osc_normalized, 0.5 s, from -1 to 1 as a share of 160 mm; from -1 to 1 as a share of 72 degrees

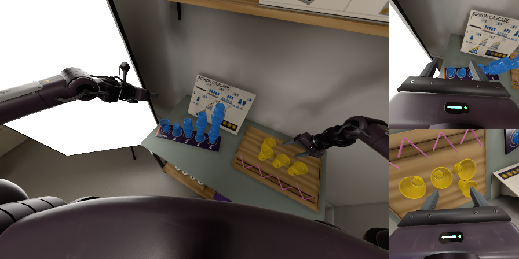R 473 -478 932, 15 29 -94, 55 77 32, 77. L 598 272 1148, 72 -22 -66, -29 -96 0, 78. Base. Camera 127 5 1564, 56 5 -83, 9 -100 0

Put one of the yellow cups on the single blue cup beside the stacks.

[-0.319, -0.395, -0.179, 0.029, 0.255, -0.582, -0.41, 0.000, 0.000, 0.000, 0.000, 0.000, 0.000, -0.41, 0.000, 0.000, 0.000]
